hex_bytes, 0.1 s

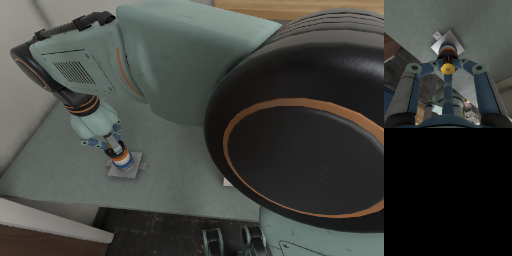R -219 410 252, 0 100 1, 96 0 26, 21, tips 0 -19 146, 16 9 146, -16 10 146. Base. Camera 1365, 0 80 60, 100 0 0

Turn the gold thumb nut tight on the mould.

8008008007E77FDA77F49800800800800800800800800800800800800
